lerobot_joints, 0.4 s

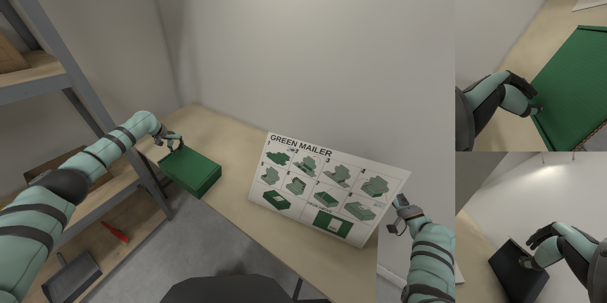R joints 11 35 47 50 141 -77 -82, 448 -610 78, 83 15 -53, 52 10 85, 25, tips 13 21 104, 17 59 105, 4 59 105. L joints 67 39 -47 54 98 -73 -4, 647 205 119, -9 8 -99, -72 69 12, 21, tips 13 -23 105, 18 -55 105, 4 -56 105. Torso joints 263. Base. Head -3 39. Camera 133 -6 613, 71 -4 -71, -5 -100 0
{"right_j1.pos": 11.2, "right_j2.pos": 35.0, "right_j3.pos": 46.9, "right_j4.pos": 49.6, "right_j5.pos": 141.3, "right_j6.pos": -77.2, "right_j7.pos": -81.6, "right_grip.pos": 32, "right_thumb_x.pos": 12.8, "right_thumb_y.pos": 20.6, "right_thumb_z.pos": 104.3, "right_index_x.pos": 17.5, "right_index_y.pos": 58.6, "right_index_z.pos": 105.0, "right_middle_x.pos": 3.6, "right_middle_y.pos": 58.6, "right_middle_z.pos": 105.0, "left_j1.pos": 66.9, "left_j2.pos": 38.8, "left_j3.pos": -47.0, "left_j4.pos": 54.2, "left_j5.pos": 98.3, "left_j6.pos": -73.3, "left_j7.pos": -3.7, "left_grip.pos": 25, "left_thumb_x.pos": 12.6, "left_thumb_y.pos": -22.5, "left_thumb_z.pos": 104.9, "left_index_x.pos": 17.7, "left_index_y.pos": -55.3, "left_index_z.pos": 105.4, "left_middle_x.pos": 3.8, "left_middle_y.pos": -55.9, "left_middle_z.pos": 105.3, "t1.pos": 263.0, "forward.pos": 0.0, "left.pos": 0.0, "turn_left.pos": 0.0, "pan.pos": -2.8, "tilt.pos": 38.9}

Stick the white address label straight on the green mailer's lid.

{"right_j1.pos": 11.2, "right_j2.pos": 35.0, "right_j3.pos": 46.9, "right_j4.pos": 49.6, "right_j5.pos": 141.3, "right_j6.pos": -77.2, "right_j7.pos": -81.6, "right_grip.pos": 19, "right_thumb_x.pos": 12.9, "right_thumb_y.pos": 26.4, "right_thumb_z.pos": 104.3, "right_index_x.pos": 17.5, "right_index_y.pos": 52.6, "right_index_z.pos": 105.0, "right_middle_x.pos": 3.6, "right_middle_y.pos": 52.5, "right_middle_z.pos": 105.0, "left_j1.pos": 66.9, "left_j2.pos": 38.8, "left_j3.pos": -47.0, "left_j4.pos": 54.2, "left_j5.pos": 98.3, "left_j6.pos": -73.3, "left_j7.pos": -3.7, "left_grip.pos": 25, "left_thumb_x.pos": 12.6, "left_thumb_y.pos": -22.6, "left_thumb_z.pos": 104.9, "left_index_x.pos": 17.7, "left_index_y.pos": -55.7, "left_index_z.pos": 105.4, "left_middle_x.pos": 3.8, "left_middle_y.pos": -55.8, "left_middle_z.pos": 105.3, "t1.pos": 263.0, "forward.pos": 0.0, "left.pos": 0.1, "turn_left.pos": 0.0, "pan.pos": -2.8, "tilt.pos": 38.9}
